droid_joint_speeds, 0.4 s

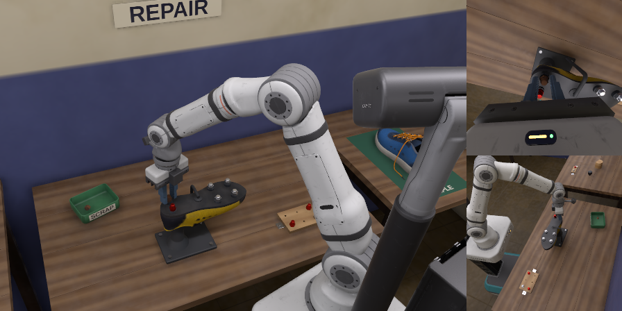R joints -23 26 105 0 49 -168, 533 205 194, 0 1 -100, 20 -98 0, 23. Torso joints 497. Base. Camera -260 609 1057, 61 -48 -63, -58 -81 6

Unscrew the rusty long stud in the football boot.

[0.00, -0.01, 0.01, 0.00, 0.00, 1.30, 0.79, 0.000, 0.000, 0.000, 0.000]
